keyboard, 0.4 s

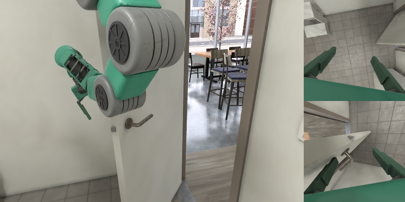R -235 307 734, 35 93 7, -83 35 -43, 103. L -732 230 656, 0 97 25, 98 5 -19, 104. Base. Camera 1358, -1 35 94, 100 4 0

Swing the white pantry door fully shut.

R> d106 f1 s41 i2 e1 j1
